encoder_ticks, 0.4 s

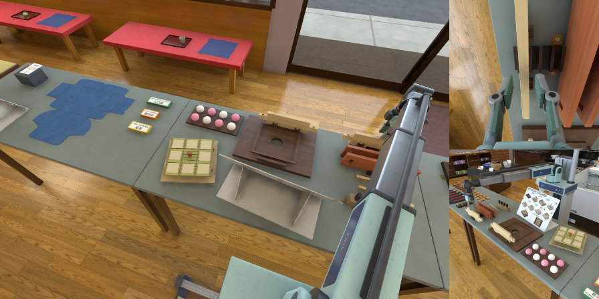R joints 18 87 265 191 0 -87 71, 919 -287 117, 1 0 -100, -100 -2 -1, 34. Torso joints 704. Base. Camera 25 195 886, 57 20 -79, 33 -94 0
2256,3037,265,191,2050,1062,2853,34,704,0,0,2048

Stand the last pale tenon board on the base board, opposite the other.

2256,3010,266,193,2050,1089,2854,34,704,0,0,2048
